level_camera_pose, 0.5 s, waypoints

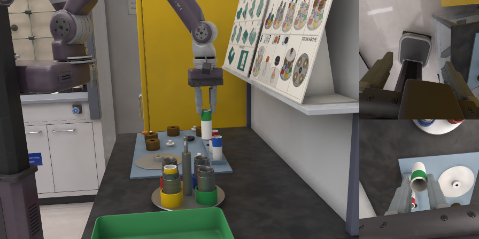R 69 234 1105, -1 100 0, -99 -1 -16, 30. L -429 211 1628, 0 100 0, 96 0 -29, 94. Base. Camera 442, -1 23 97, 100 4 0
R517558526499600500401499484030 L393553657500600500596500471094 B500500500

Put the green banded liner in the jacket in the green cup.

R513559475499600500402500483021
